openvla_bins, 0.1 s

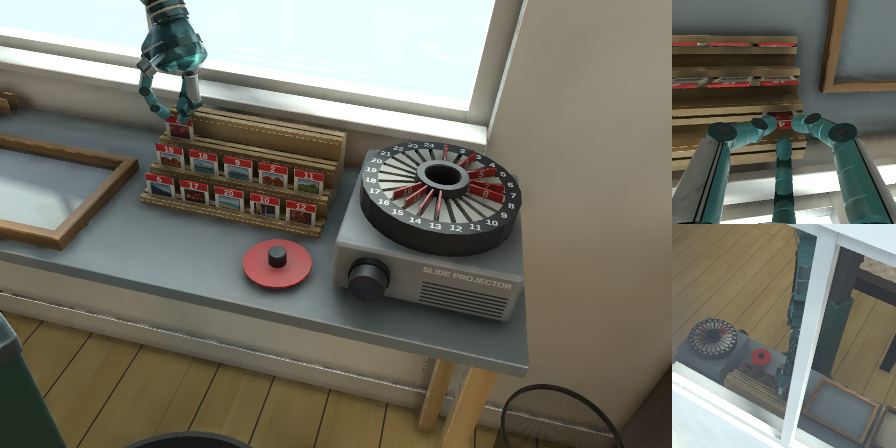R -273 -195 929, -17 73 67, -72 -56 42, 20, tips 0 -18 152, 16 9 153, -16 9 152. Base. Camera 591, 7 -77 -63

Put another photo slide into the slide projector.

128 132 131 127 128 129 35 128 128 128 128 128 128 128 128 128 128 128 128
